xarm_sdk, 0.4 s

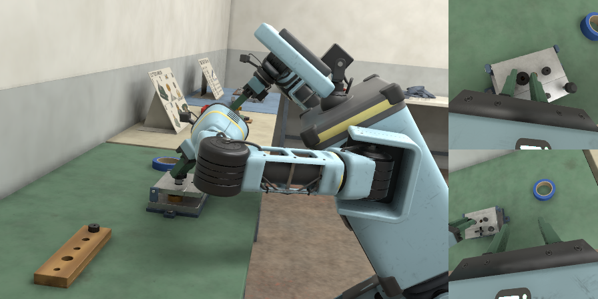R 434 -217 243, 64 1 -77, 1 -100 -1, 60. L 533 40 97, 56 -31 -77, -50 -87 -1, 27. Base. Camera 264 1355 473, 11 -97 -22, -99 -14 9
right.set_servo_cartesian([433.6, -217.4, 243.1, -179.5, -39.8, 0.2])
right.set_gripper_position(463)
left.set_servo_cartesian([532.7, 39.9, 96.5, -179.4, -40.0, -30.1])
left.set_gripper_position(206)
base.move(0.0, 0.0, 0.0)

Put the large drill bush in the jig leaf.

right.set_servo_cartesian([433.3, -217.4, 243.2, -179.5, -39.8, 0.2])
left.set_servo_cartesian([532.5, 40.0, 86.4, -179.4, -40.0, -30.1])
left.set_gripper_position(0)
base.move(0.0, 0.2, 0.0)
